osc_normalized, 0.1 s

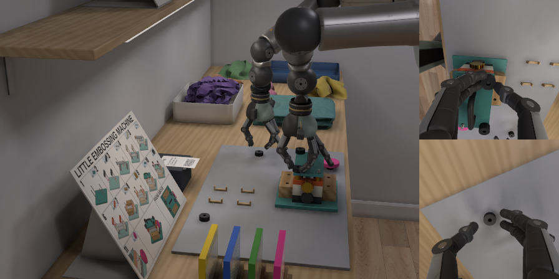R 561 -279 52, 0 0 -100, -96 28 0, 39, tips 0 -29 145, 23 28 146, 0 28 147, -23 100 131. L 413 64 131, 0 0 -100, 100 2 0, 19, tips 0 18 144, 23 -13 145, 0 -19 146, -23 -88 140. Base. Camera 337 1568 765, 19 -92 -35, -98 -21 -1

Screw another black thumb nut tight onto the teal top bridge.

[0.000, 0.000, 0.000, 0.000, 0.000, 0.000, 0.38, 0.000, 0.000, 0.000, 0.000, 0.000, 0.000, 0.000, 0.000, 0.000, 0.000, 0.000, 0.000, -0.005, 0.002, 0.000, 0.000, 0.002, -0.247, 0.93, 0.000, -0.008, -0.004, 0.000, 0.000, 0.000, 0.000, 0.008, -0.003, 0.000, 0.007, 0.004, 0.000, 0.000, 0.000]
